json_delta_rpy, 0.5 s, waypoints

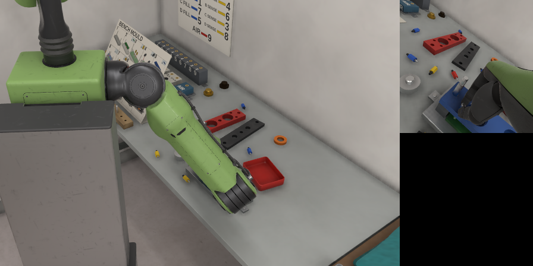R 351 -344 85, 10 8 -99, 72 -70 2, 0, tips 15 37 124, 16 56 126, 7 45 63, -10 43 55. Base. Camera -831 -205 1085, 79 -8 -60, -9 -100 2

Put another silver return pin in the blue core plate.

{"arm": {"position": {"x": 0.3, "y": -1.2, "z": -1.5}, "rotation": {"roll": 0.0, "pitch": 0.1, "yaw": -0.2}, "grip": 0.12, "thumb": {"thumb_x": -0.1, "thumb_y": -8.6, "thumb_z": 0.5}, "index": {"index_x": -1.1, "index_y": 9.0, "index_z": -0.8}, "middle": {"middle_x": 0.0, "middle_y": -1.0, "middle_z": 5.0}, "ring": {"ring_x": 0.0, "ring_y": -1.0, "ring_z": 5.0}}, "base": {"forward": 0.2, "left": 0.0, "turn_left": 0.0}}
